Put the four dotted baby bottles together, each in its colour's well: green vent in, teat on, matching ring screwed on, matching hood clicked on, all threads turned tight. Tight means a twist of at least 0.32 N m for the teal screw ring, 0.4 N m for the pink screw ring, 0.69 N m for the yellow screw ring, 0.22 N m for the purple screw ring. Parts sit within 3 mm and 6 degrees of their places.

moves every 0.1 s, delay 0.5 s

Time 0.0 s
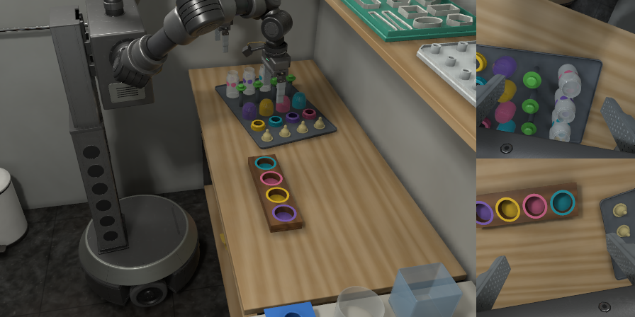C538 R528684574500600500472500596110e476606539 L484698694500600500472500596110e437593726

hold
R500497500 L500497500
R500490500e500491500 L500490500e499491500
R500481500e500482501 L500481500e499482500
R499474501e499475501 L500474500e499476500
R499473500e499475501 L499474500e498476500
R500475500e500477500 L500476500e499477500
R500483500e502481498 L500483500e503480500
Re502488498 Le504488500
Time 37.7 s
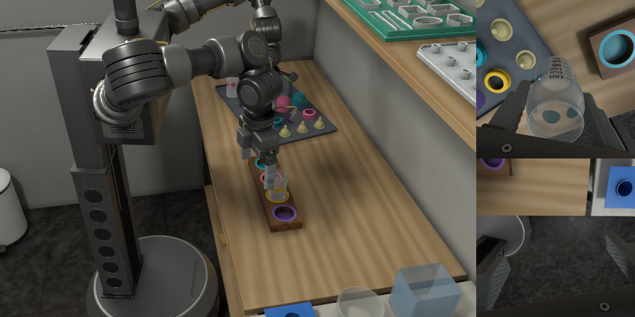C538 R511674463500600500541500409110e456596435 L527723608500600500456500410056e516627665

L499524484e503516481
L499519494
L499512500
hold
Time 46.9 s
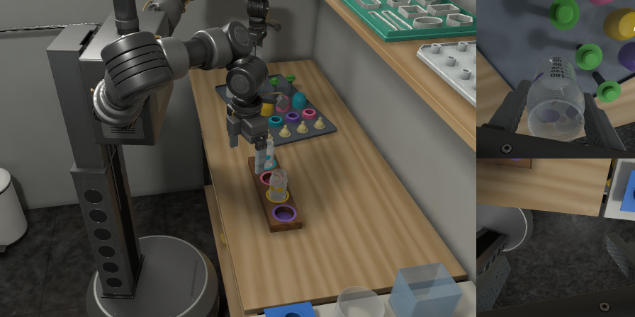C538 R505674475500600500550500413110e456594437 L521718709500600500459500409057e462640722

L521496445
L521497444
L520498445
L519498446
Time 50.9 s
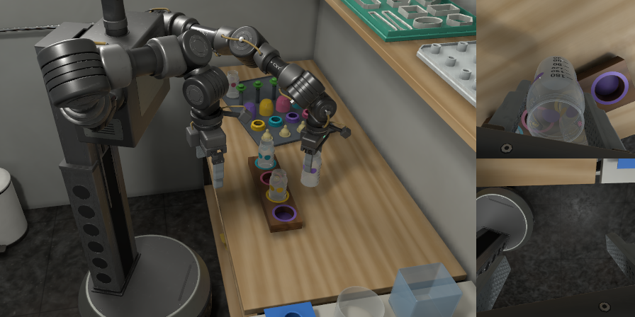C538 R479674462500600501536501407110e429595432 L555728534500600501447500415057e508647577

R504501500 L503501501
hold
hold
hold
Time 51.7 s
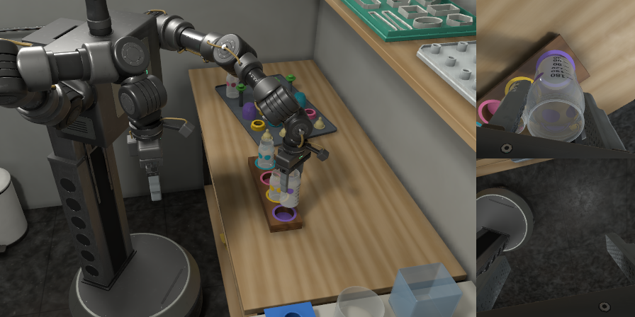C538 R453674454500600501521500402110e394595432 L540728515500600500435500424057e497647562

hold
hold
L498503501
L497509503
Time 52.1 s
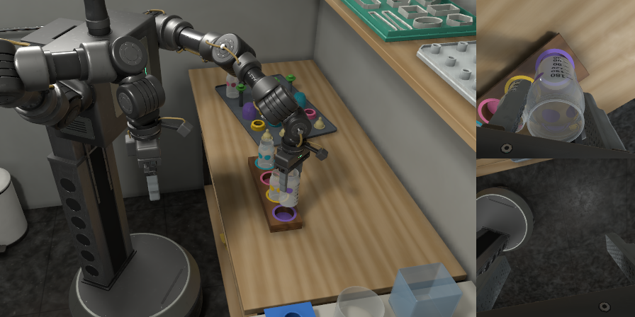C538 R452674454500600501521500402110e394595432 L539727515500600501435501424057e498647562

L496517505
L496522505
L497521504
L498515502
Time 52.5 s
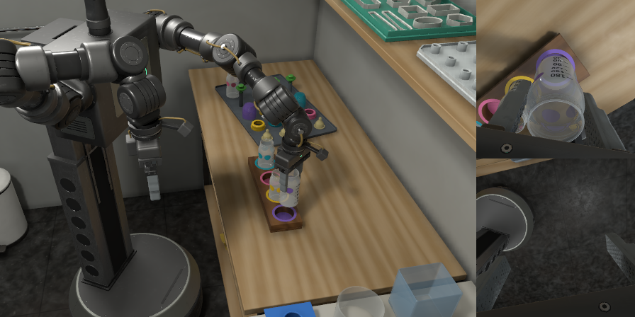C538 R452674454500600501521500402110e394595432 L539727515500600500435500424057e498647562

L499508501
hold
hold
hold
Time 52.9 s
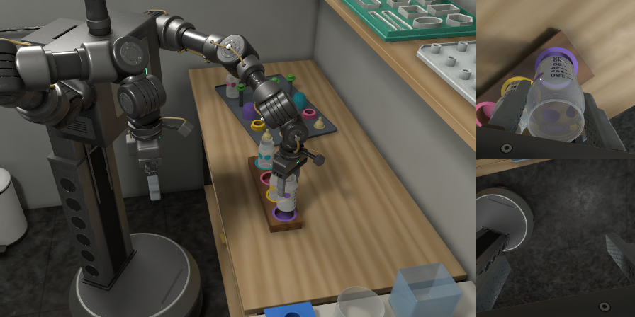C538 R453674454500600500521500402110e394595432 L538734516500600501435500424057e500649564

hold
L499506499
L499512499
L499516499
L500516500
L500515500
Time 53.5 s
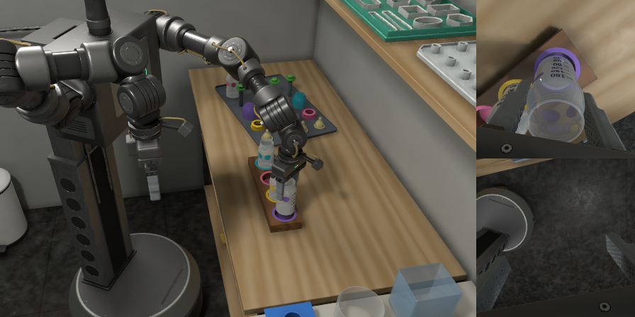C538 R453674454500600501521500402110e394595432 L537738517500600500435500424057e501651565

L500513500
L500508500
L500503500499500500511
hold
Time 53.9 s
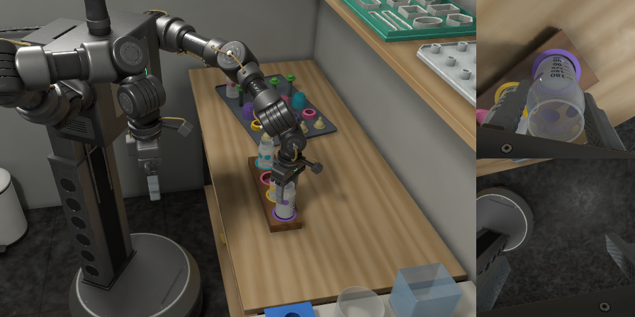C538 R452674454500600501521500402110e394595432 L537741516500600501435500424057e500654564

hold
hold
hold
hold
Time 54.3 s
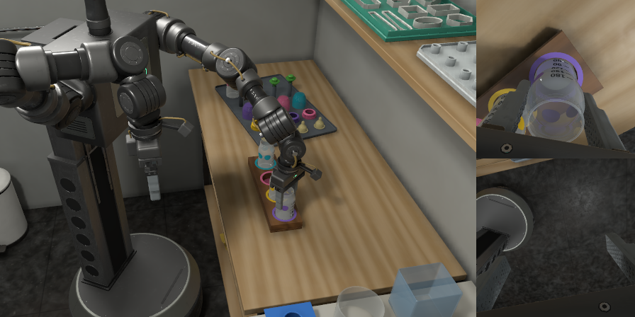C538 R453674454500600500521500402110e394595432 L537746516500600501435500424057e499658563

L500487500
L500475500500500500509
L500463501
L499462504
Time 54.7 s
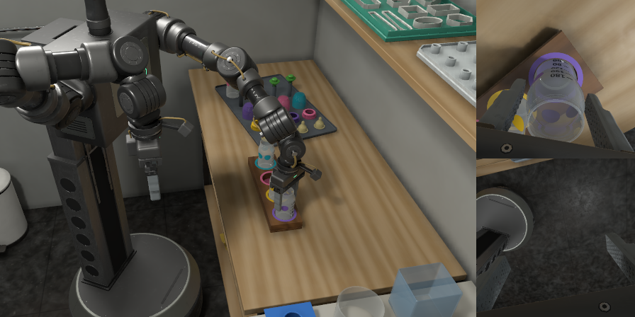C538 R453674454500600501521500402110e394595432 L537747516500600500435500424068e500658564

L500469513
L502480525
L503488541
L503492553
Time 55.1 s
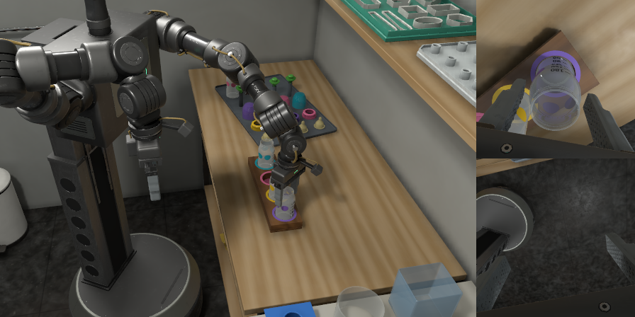C538 R453674454500600501521500402110e394595432 L537741516500600500435500424068e501655565

L502495560500499500500
L502497562
L502499562
L502500561
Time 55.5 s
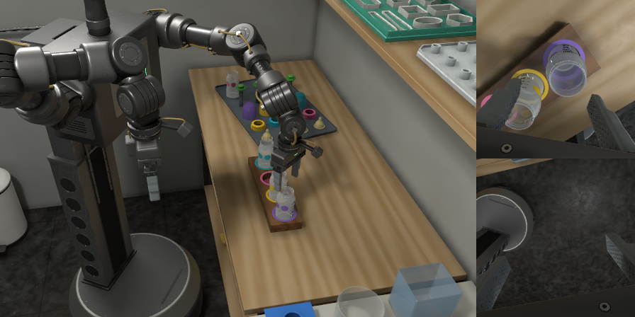C538 R452674454500600501521501402110e394595432 L537730522500600500435500424077e506644573

L502501561501499501500
L502501562
L502501562
L503501563e501497559
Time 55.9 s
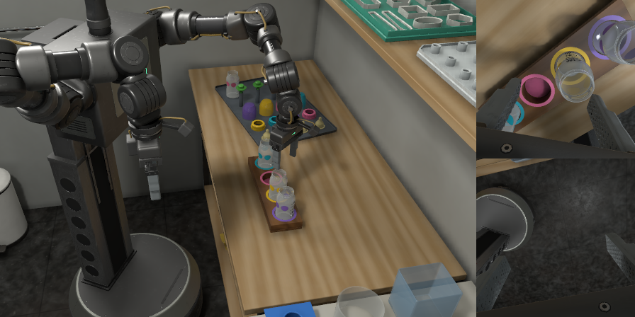C538 R453674455500600501521500402110e394595432 L537728546501600500435500424077e519638598

L503502562e497497558
L503501562500499500500e493497557
L502501561
L502501562
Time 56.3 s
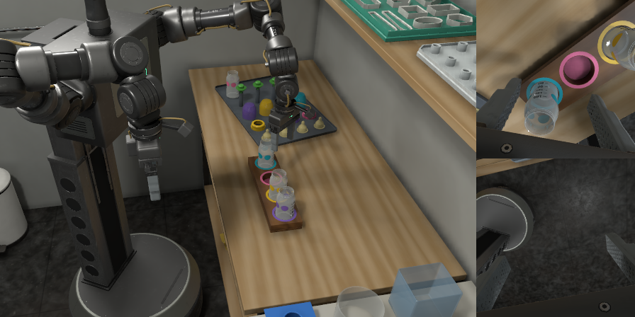C538 R453674454500600501521501402110e394595432 L537728570501600500436500423077e523637622

L502502562
L503502561501499501500
L503502561
L503502561500499500500e476504549
